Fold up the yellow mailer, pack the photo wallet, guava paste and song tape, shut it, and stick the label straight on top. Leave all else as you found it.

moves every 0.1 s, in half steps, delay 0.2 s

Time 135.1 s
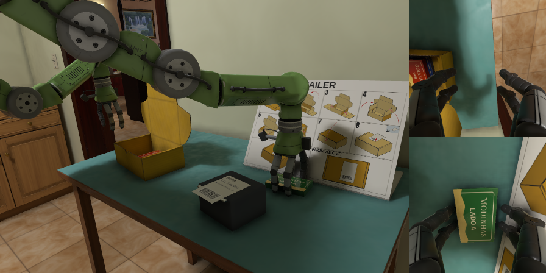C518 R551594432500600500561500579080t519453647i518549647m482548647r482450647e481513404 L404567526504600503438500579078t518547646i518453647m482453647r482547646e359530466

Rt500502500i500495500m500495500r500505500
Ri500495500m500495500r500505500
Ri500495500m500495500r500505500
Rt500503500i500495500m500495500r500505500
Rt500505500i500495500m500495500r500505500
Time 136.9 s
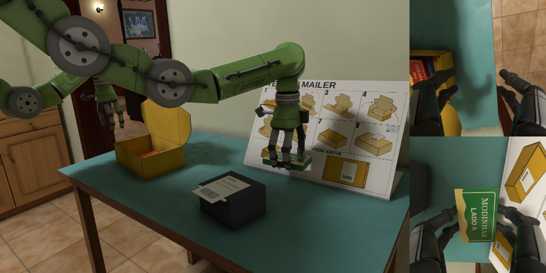C518 R547572433501600501558499581063t519460646i518539646m482539646r482460646e475519403 L404567526504600503438500579078t518547646i518453647m482453647r482547646e359530465

R395488518499478502500
R393494519499476502500
R393498519498476503500
R393498519498476503500
R393498519498476503500
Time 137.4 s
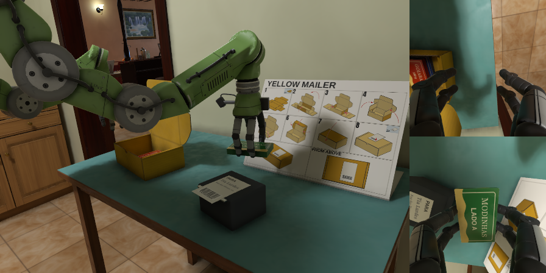C518 R517568438501600501538499592063t519460646i518539646m482539646r482460646e456530401 L404567526504600503438500579078t518547646i518453647m482453647r482547646e359530466

R394498517499476502500
R394498517499476502500
R393498519499476502500
R393496519499476502500
R393498521498476503500
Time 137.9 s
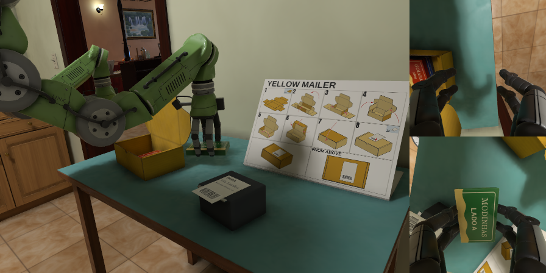C518 R491568443501600500519499598063t519460646i518539646m482539646r482460646e436534396 L404567526504600503438500579078t518547646i518453647m482453647r482547646e359530466

R398500532500472504500
R405498543501468503500
R412498559499464502500
R420500572499462502500
R432498582501462503500
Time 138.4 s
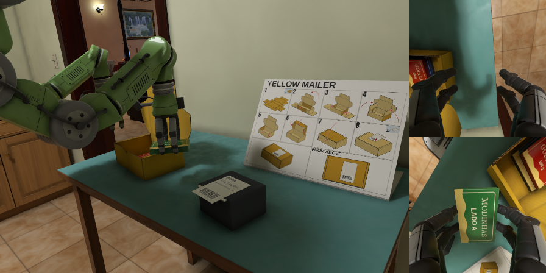C518 R465567454501600500492501600063t519460646i518539646m482539646r482460646e426532394 L403567526504600503438500579078t518547646i518453647m482453647r482547646e359530466

R441498588502460501500
R444498590502458501500
R444500590502460501500
R445498588502460501500
R450498582502462501500
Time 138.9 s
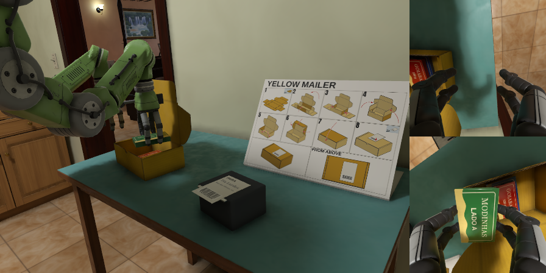C518 R449567478500600499456501590063t519460646i518539646m482539646r482460646e426531409 L404567526504600503438500579078t518547646i518453647m482453647r482547646e359530466

R468504560502474501500
R488510537503486499500
R499508516 L499498497
hold
R500498496502500501500
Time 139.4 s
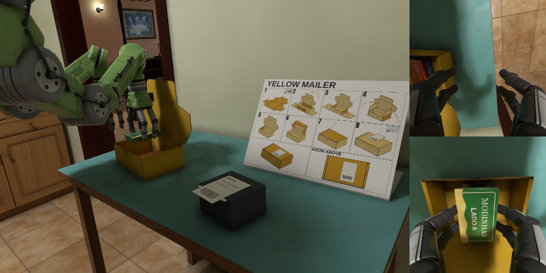C518 R442569492501600499439501579063t519460646i518539646m482539646r482460646e425529421 L403567527504600503438500579078t518547646i518453647m482453647r482547646e359530466

R500498496502500501500
hold
R501502498
R502516501
R503534502
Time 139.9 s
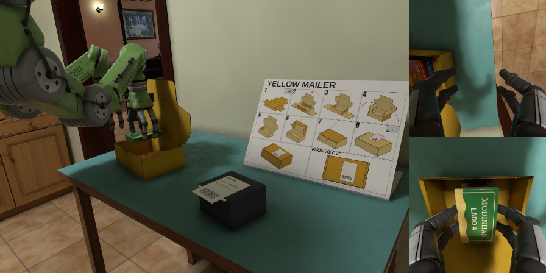C518 R442569492500600500439500579063t519460646i518539646m482539646r482460646e425530420 L403567527504600503438500579078t518547646i518453647m482453647r482547646e359530466

R503556499
R501566498
R499556497
R499534497
R499516497
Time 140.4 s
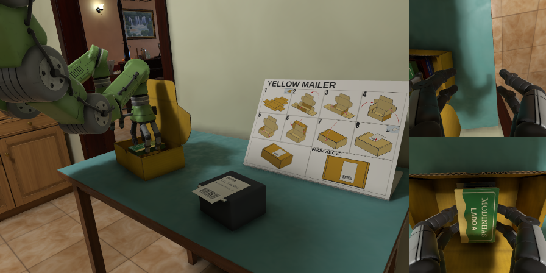C518 R442583493500600499439500579063t519460646i518539646m482539646r482460646e425535419 L403567527504600503438500579078t518547646i518453647m482453647r482547646e359530466

hold
hold
hold
Rt500528493i500459486m500459486r500541487 L500494504506498494500t500502501i500498500m500498500r500503500
R499496497t500510499i500485498m500485498r500515498 L501490513512494489500t500508501i500492500m500492500r500508500
R499484497t500499500i500500501m500500501r500500501 L502484523522488481500t500513500i500487500m500487500r500513500
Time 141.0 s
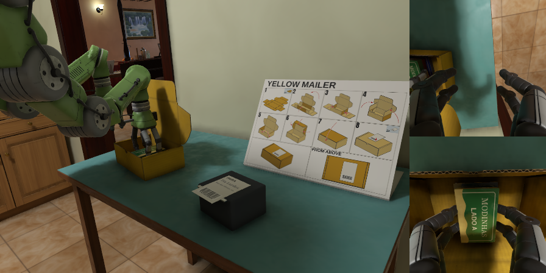C518 R442586493500600500439500579063t519460646i518539646m482539646r482460646e425536418 L403567527504600504438500579078t518547646i518453647m482453647r482547646e358531465

R499466497t500499500i500501500m500501500r500499500 L503480533532484473500t500516500i500483500m500484500r500516500
R499438497502500497500t500499500i500501500m500501500r500499500 L504476538537482469500t500518500i500483500m500483500r500517500
R498416496505500492500t500498500i500501500m500501500r500499500 L504474538538482467500t500514500i500486500m500486500r500514500
R493408493517500478500t500495500i500505500m500505500r500495500 L504474538538482467500
R488412490528500464500t500489500i500511500m500511500r500489500 L504476541538480467500t500502500i500497500r500503500
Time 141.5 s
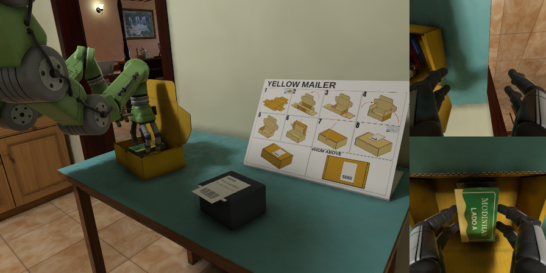C518 R442573493503600503439500579069t519457646i518542647m482542647r482457646e424533419 L405561537526591533427496568126t518572647i518429647m482429647r482571647e352541459

R487418487534500455500t500486500i500515500m500515500r500485500 L506476539538482467500
R489422488535500453500t500484500i500517500m500517500r500484500 L505478537535484468500
R491424492535500453500t500485501i500517500m500517500r500483500 L504484527528486475500
R496426495536500452500t499487501i500516500m500517500r500484500 L504490517520490484500
R505426503536500452500m500511499 L502494508511496490500
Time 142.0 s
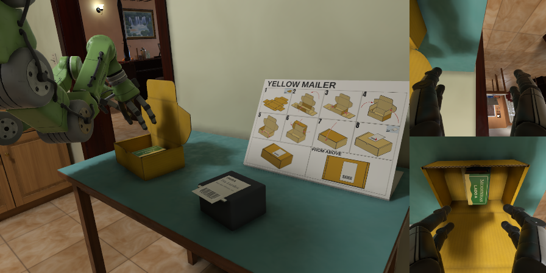C518 R441553491536589529439500579106t519438646i518561647m482560647r482439647e415537406 L407555548540568561417499556126t518575647i518426647m482426647r482574647e346546449

R515426510538500453500t500494499i500505499
R527426520538500453500t500497500
R538428527538500453500t500499500
R545428534538500453500 L499500497
R550432537537500455500
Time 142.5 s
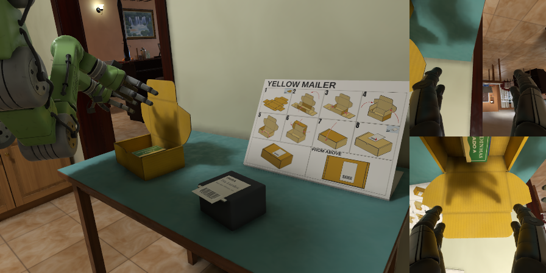C518 R447530496570547554439500579126t518426647i518574646m482574646r482426647e413542398 L407554550542561567415500553126t518574647i518426647m482426647r482574647e345546447

R549448539531500460500
R544468535524498470500
R535488527514498483500
R517506511
R472516477
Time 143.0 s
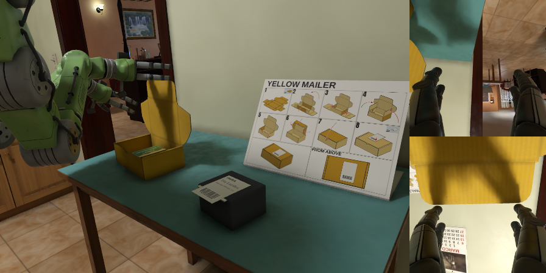C518 R460518506579512561439500579126t518426647i518574646m482574646r482426647e414544399 L407554550542562567415500553126t518574647i518426647m482426647r482574647e345547447

R437520447
R445520453
R471526474
R486532489t501499499i500499501
R489540491t502499499
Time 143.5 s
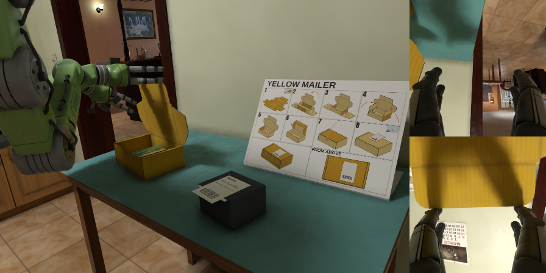C518 R450521499578510561438499579126t517427647i518575646m482574646r482426647e413546391 L407554550542561567415500553126t518574647i518426647m482426647r482574647e345546447

R489552491493500503500
R490564489490500508500i500498501
R494562494489500510500t503500500
R496558495487500513500t503500500
R501556498485500516500i500498501
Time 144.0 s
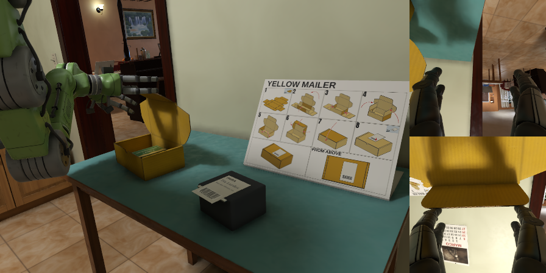C518 R446532496578516561438500579126t518426646i518575646m482574646r482426647e413547387 L407554550542562567415500553126t518574647i518426647m482426647r482574647e345547447

R509550504484500521500
R517542511483500522500
R522534514483500522500
R522526514484500521500i500500499
R518518512489500517500t500500501
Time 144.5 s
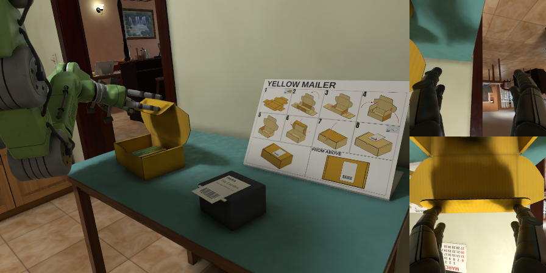C518 R448543497574536557439500579126t519426646i518574647m482574646r482426647e414547390 L407554550542561567415500553126t518574647i518426647m482426647r482574647e345547447

R510508507493500510500
hold
R494494494498500503500t500501500
R487486487497500505500t500502500
R479476481i500500501
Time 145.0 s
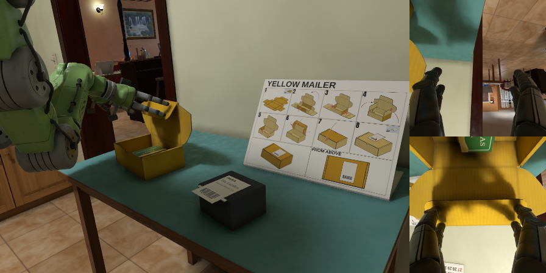C518 R450547499570548553439501579126t519425647i518574646m482574646r482426647e414545394 L407554550542562567415500553126t518574647i518426647m482426647r482574647e345547447

R474468478
R480460483t500501501
R489458491503500499500
R496458495t499501500
R501462491
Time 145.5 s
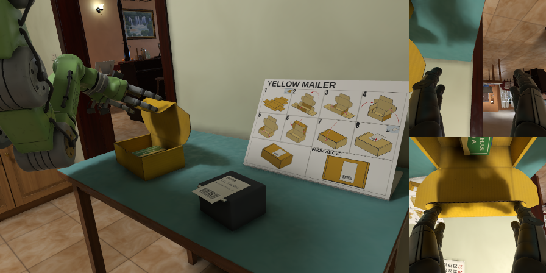C518 R446539495569549553439500579126t519426647i518574647m482574646r482426647e413544395 L407554550542561567415500553126t518574647i518426647m482426647r482574647e345547447

R514470464500508500500
R530480431499516502500t500499500
R539484411498522503500
R544486402498524503500
R546486399498526503500
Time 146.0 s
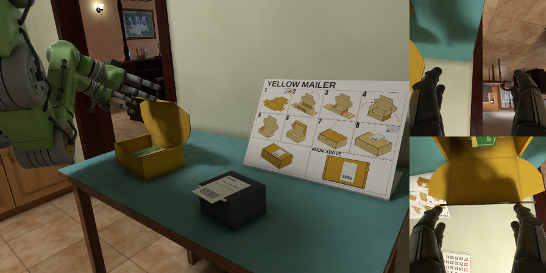C518 R450531485572550548444500583126t518427647i518574647m482574646r482426647e414543391 L407554550542562567415500553126t518574647i518426647m482426647r482574647e345547447

R545486401498526503500
R549490403497524505500
R550500404497522505500
R555522412497516505500
R561542420497510505500
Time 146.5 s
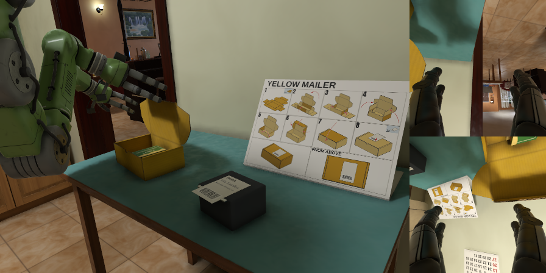C518 R462529459578554532463499593126t518426647i518574647m482574646r482426647e415543377 L407554550542562567415500553126t518574647i518426647m482426647r482574647e345547447

R566558438497506505500
R568570458497504505500
R570576483497502505500
R566572505497500505500
R550556511500500504500
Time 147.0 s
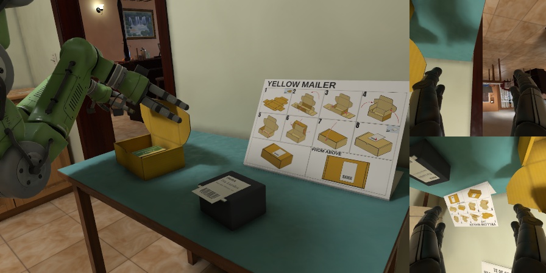C518 R481545442576560525469500595126t518426647i518574647m482574646r482426647e410545364 L407554550542561567415500553126t518574647i518426647m482426647r482574647e345547447

R532536509
R517518504500500500500
hold
hold
hold
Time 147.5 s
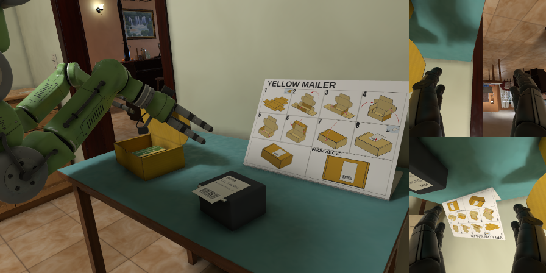C518 R490554444575562524469500595126t518426647i518574647m482574646r482426647e410547367 L407554550542562567415500553126t518574647i518426647m482426647r482574647e345547447

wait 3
R498500499
hold
hold
R498498499
hold
R507502504 L507502504
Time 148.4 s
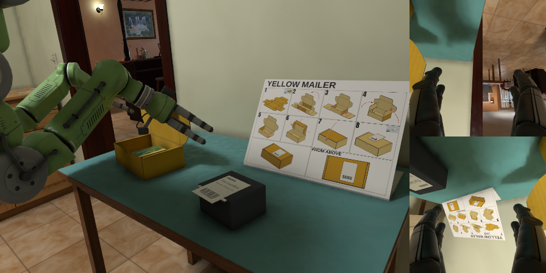C518 R490554444575561524469500595126t518426647i518574647m482574646r482426647e410547367 L407554550542562567415500553126t518574647i518426647m482426647r482574647e345547447

R521506511 L522506514
R529508518 L535508520
R528508527 L537508519
R515506529 L533506507
R498502525 L525500490
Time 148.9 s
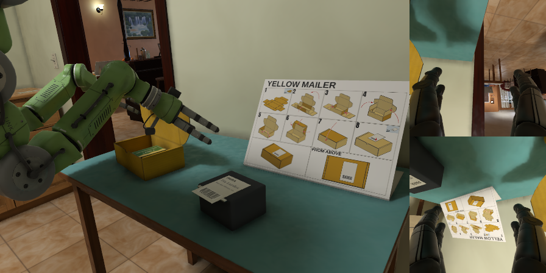C518 R496556450575562524469500595126t518426647i518574647m482574646r482426647e412548372 L415556554542562567415500553126t518574647i518426647m482426647r482574647e348547452

R485498516500500500500 L511498479
R479498503 L499498476
R472500492 L487500475
R467500485i500503498 L481500471i500498499
R463502488i500506497 L478502467i500496498
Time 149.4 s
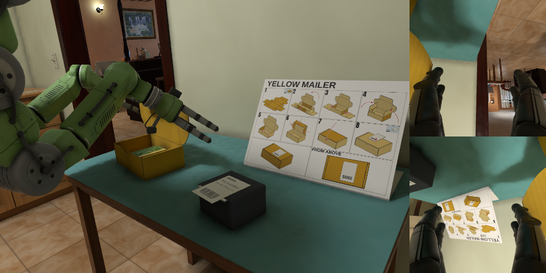C518 R492556452575561524470500595126t518426647i518570649m482574646r482426647e413548373 L416556550542561567415500553126t518574647i518430648m482426647r482574647e347547450

R463502491i500508496 L481502466i500493497
R461502494i500512495 L486500462i500491496
R460500500i500515495 L490500460i500488495
R458500506i500517494 L497502457i500485494
R461500513i500518493 L504502457i500483493m500499499
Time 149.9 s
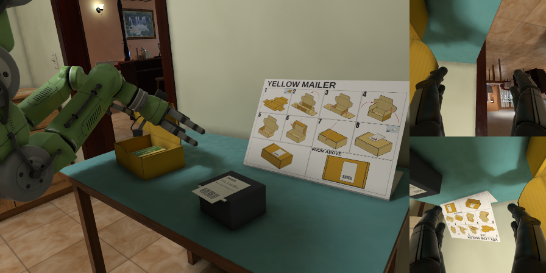C518 R482557449575561524470500595123t518426647i518565649m482574646r482426647e412547367 L411557541541561567415500553123t518574647i518435650m482427647r482574647e341547442

R463502517i500513494 L510502459i500485494
R467502522i500509495 L513502461i500488495
R469500525 L518500461
R470498528i500503498 L521500464i500495497
R469498530i500502499 L523498465i500497498
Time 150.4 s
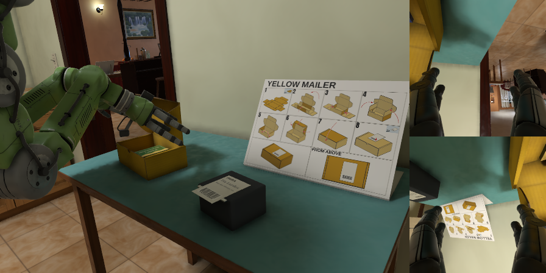C518 R473557455575561524470500595126t518426647i518580644m482574646r482426647e414547369 L414557530542561567415500553126t518574647i518421645m482426647r482574647e336546438

R467500529i500501500 L521498461i500498499
R468500527i500501500 L519500460i500498499
R471498526i500501500 L519500463i500499500
R480498520i500499500m500501500 L516500475i500499500
R491500511i500496502m500503499 L508498488i500502501
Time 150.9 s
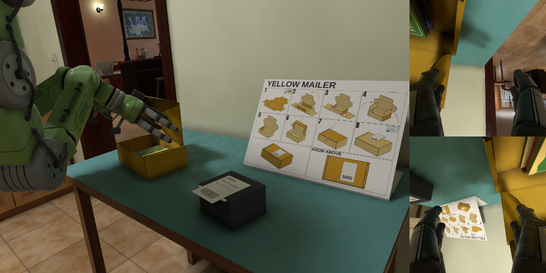C518 R465557462575561524470500595126t518426647i518579644m482571647r482426647e415547376 L419557521541561567415500553126t518574647i518422645m482427647r482574647e333546439

R505500492i500496502m500505499 L495500508i500505502m500497499
R524500470i500497502 L479500529m500496499
R539500454i500498501m500505498 L465498547i500503501m500496499
R549498446 L460498558m500496499
R560494444498502506500 L463494569495500504500
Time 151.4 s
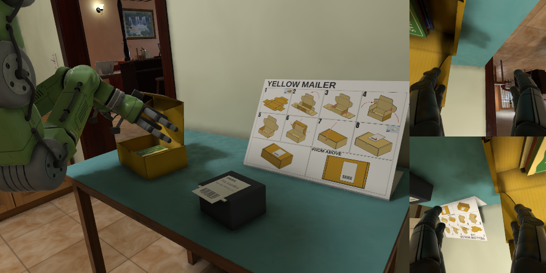C518 R468557459575562524469500595126t518426647i518575647m482575647r482426647e415547372 L416557525542562567415500553126t518574647i518425646m482426647r482574647e334546438

R570490447495502516500m500499500 L468488579486500510500m500499499
R569486466491492525500 L483486577477508516500
R560486491488476533500 L504486564470524521500m500501500
R549484513487462535500 L523484546470538521500
R537486524488454533500 L533484531470544521500
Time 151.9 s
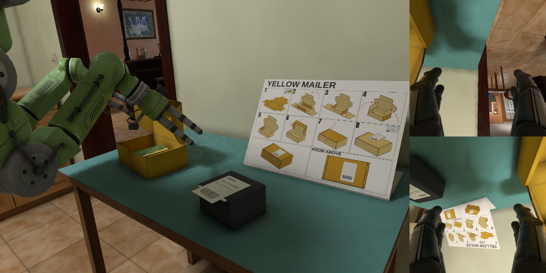C518 R486555449557578527458499591126t518426647i518574647m482574646r482426647e414546375 L412555545541577548423501564126t518574647i518426646m482425646r482574647e350544454

R532486528490452534500 L535486523468546520500
R531486530490452534500 L537484519469548518500
R531486530489454531500 L537486519470548517500m500501500
R529488528489454531500 L537488519472546518500
R525488523492460528500 L531488515476538515500
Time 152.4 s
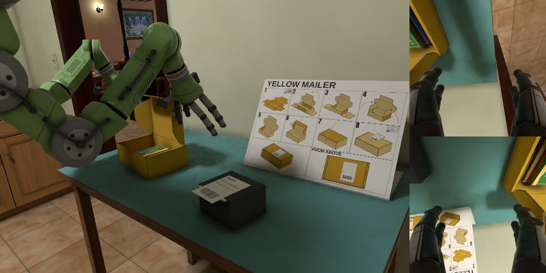C518 R493552456519592535427490568126t518426647i518574647m482574646r482426647e433538393 L421553550539592510453510588126t518574647i518426646m482426646r482574647e364530483

R516490515495472518500 L521490509484528511500
R507494507498484511500 L509494501491516506500
L499496497496506502500
hold
hold
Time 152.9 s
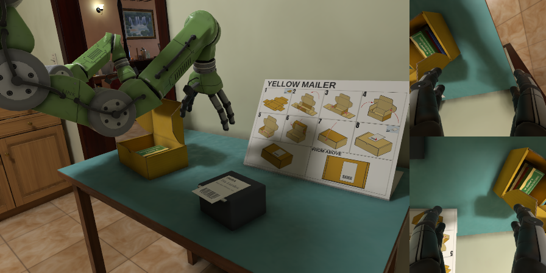C518 R497551461497595532416480551126t518426647i518574647m482574646r482426647e445529400 L426551553530595489472520594126t518574647i518426646m482426646r482574647e372517495

hold
R509500501 L508500503500498500500
R517500504500498500500 L515502507
R520502510 L516502501500498500500
R512502518500498500500 L516500489
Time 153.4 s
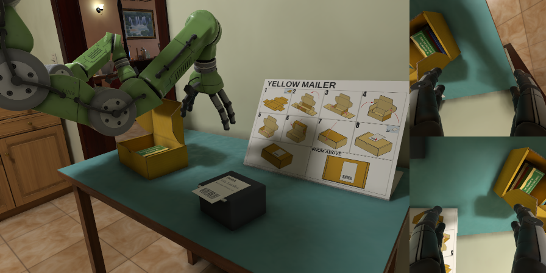C518 R499551461496595532416480550126t518426647i518574647m482574646r482426647e447529401 L428551554531595489471520594126t518574647i518426646m482426646r482574647e373517496

R494498524 L517498478
R475498527 L518498469
R469498525501500498500 L519496467
R469498525 L520498465
R472498525 L519498467
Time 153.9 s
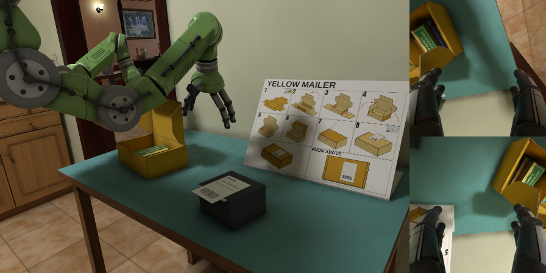C518 R497551468496595532415480549126t518426647i518574647m482574646r482426647e447529404 L433551548531595489471520593126t518574647i518426646m482426646r482574647e374519493

R479498522 L517500470500498500500
R482498517 L514498478
R485498509i500502499 L509498482
R482502498i500504498 L498502482i500496499
R479504489 L484504480i500494498
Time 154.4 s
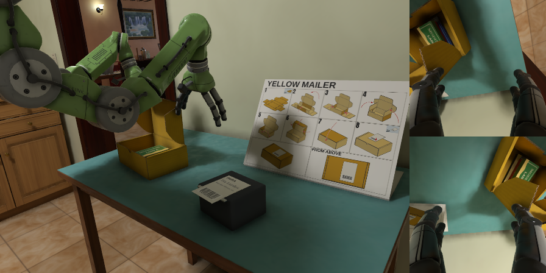C518 R491551473497595532415480549126t518426647i518570648m482574646r482426647e445529406 L437551542531595490470520593126t518574647i518430648m482426646r482574647e376520490

R473506480i500507497 L475506477
R467508474 L470510473i500493497
R465512470i500508497 L466512471i500492497
R467514474i500508497e473510475 L468514472i500492497
R479510484i500508497e482502484 L479510481i500492497e490508486
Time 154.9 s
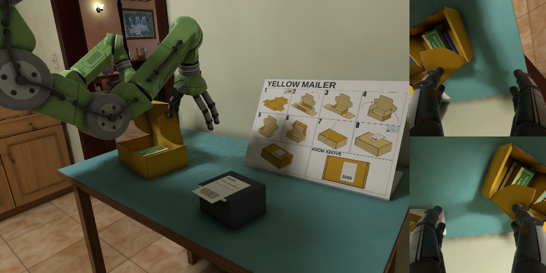C518 R484553468497594533415480549126t518426647i518571647m482574646r482426647e439533401 L430553536531595490470520593126t518574647i518429647m482426646r482574647e371525484

Re493500496 Le496502495
hold
hold
Rm500499501 L499500497
R498500496
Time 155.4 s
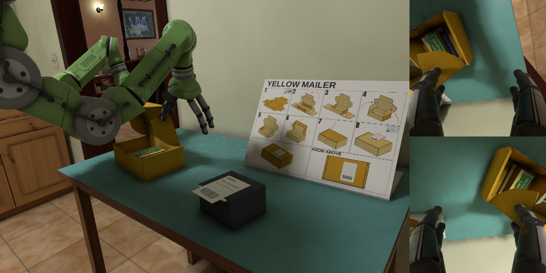C518 R482554467496594533415480549126t518426647i518575646m482574646r482426647e437533399 L428555534531595490470520593126t518574647i518425646m482426646r482574647e369526482

R493502493 L493500493
R484506485i500503498m500499500 L484506485m500499501
R474510478 L475512479i500496498
R470516476i500502499 L473514475
R474518478 L473518475i500498499m500501500
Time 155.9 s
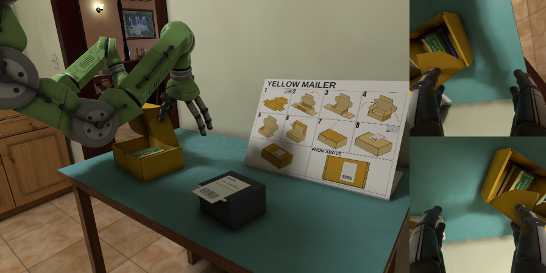C518 R478556463496594533415480549126t518426647i518575646m482573647r482426647e434535396 L424556531531594490470520593126t518574647i518424646m482425647r482574647e366527479

R474520481 L475520479
R476522482i500502500 L477524480m500501500
R476526482i500502500 L479526481i500498499m500502500
R478528483 L480526483
R479528484 L480526483m500503501
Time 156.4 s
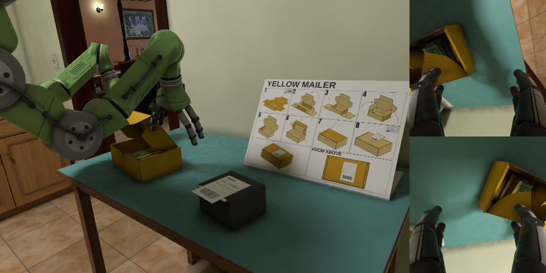C518 R473561459496594533415480549126t518426647i518574647m482574646r482426647e427539390 L419562526531594490470520593126t518574647i518425646m482424646r482574647e361532472

R484524487 L484522487
Ri500504498 L493512493
R497504498
Ri500505497 Li500495498m500504501
Ri500506497m500497501
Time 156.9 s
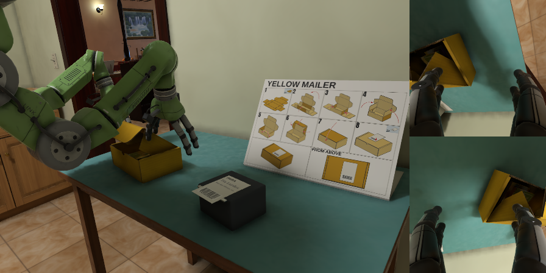C518 R470566456496594533415479549126t518426647i518572648m482575646r482426647e424541386 L416566524531594489470520593126t518574647i518427647m482425646r482574647e359534469

R502500501497496501500 L501500498502504501500
R506500506494484501500i500507497 L507500500500514504500i500494498m500504502
R510500511493476503500i500507497m500496502 L513500501497524508500
R507500514491472503500i500507497 L516500501498528511500
R507500514491472503500 L516500501499526509500m500502501
